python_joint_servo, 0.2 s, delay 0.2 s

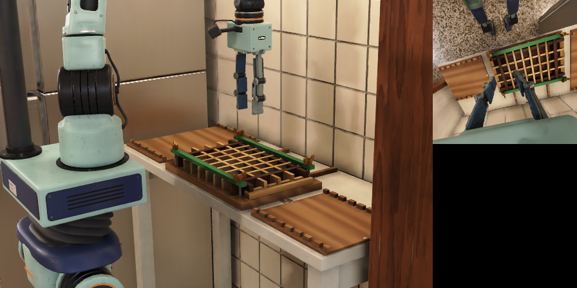R joints -63 13 -75 117 15 61 161, 406 -28 219, -1 0 -100, 0 100 0, 50. Torso joints 424. Base. Camera -465 -1295 590, 50 81 -29, 85 -53 -3
arm.servo_j([-1.099, 0.230, -1.306, 2.034, 0.256, 1.067, 2.816])
arm.gripper.move(0.050)
torso.move(0.424)
base.move(0.000, 0.000, 0.000)

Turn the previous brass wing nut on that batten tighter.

finish()
